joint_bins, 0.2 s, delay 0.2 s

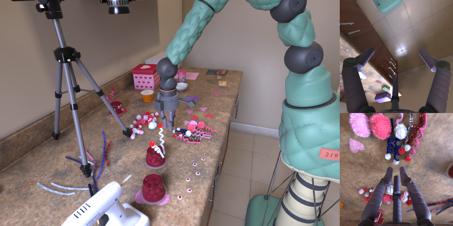R joints 64 8 28 91 -15 36 -3, 234 -627 33, 0 0 -100, 77 64 -1, 20. L joints -34 29 8 83 -17 72 41, 491 -63 292, 0 0 -100, 0 100 0, 102. Torso joints 295. Camera 878 -346 482, -80 -35 -48, -38 93 -4

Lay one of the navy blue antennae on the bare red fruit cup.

128 127 129 129 127 126 129 50 128 128 128 128 128 128 128 255 128
